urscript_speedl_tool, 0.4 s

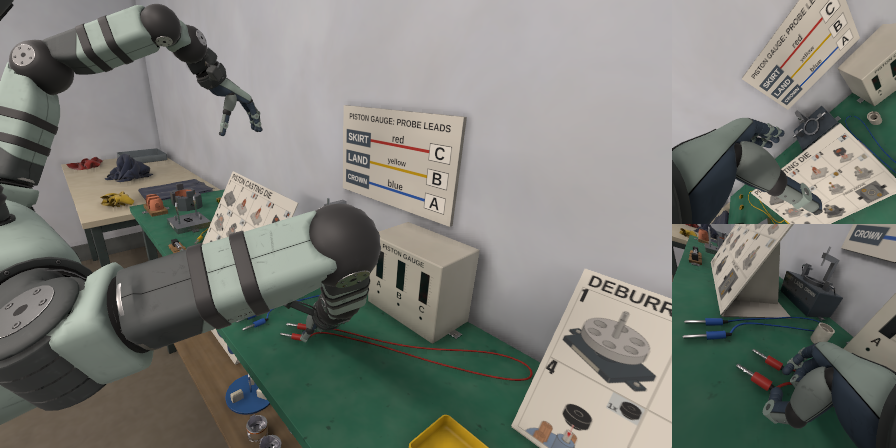R -66 542 682, -45 89 11, 24 0 97, 12, tips 14 22 90, 14 57 91, 5 37 63, -9 34 56. L -223 119 885, 0 100 0, -68 0 -74, 81, tips 13 10 103, 18 -89 104, 3 -89 105, -11 -90 102. Base. Camera 570, 0 38 93, 100 0 0

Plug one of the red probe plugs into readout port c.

speedl(in_tool([-0.001, 0.006, 0.058, -0.02, 0.00, 0.04]), a=5) # right
rq_move(214) # right
set_thumb([0.000, 0.000, 0.000]) # right
set_index([0.000, 0.000, 0.000]) # right
set_middle([0.000, 0.000, 0.000]) # right
set_ring([0.000, 0.000, 0.000]) # right
speedl(in_tool([0.000, 0.000, 0.000, 0.00, 0.00, 0.00]), a=5) # left
rq_move(0) # left
set_thumb([0.000, 0.000, 0.000]) # left
set_index([0.000, 0.000, 0.000]) # left
set_middle([0.000, 0.000, 0.000]) # left
set_ring([0.000, 0.000, 0.000]) # left
set_base([0.000, 0.000, 0.000])
